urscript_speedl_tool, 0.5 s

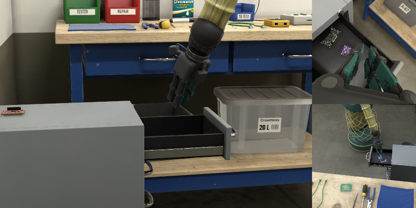R 65 325 1462, -30 86 41, 80 -1 60, 14. Camera 456, 0 23 97, 100 0 0

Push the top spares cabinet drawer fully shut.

speedl(in_tool([-0.120, 0.182, -0.069, 0.29, -0.06, -0.53]), a=5)
rq_move(222)
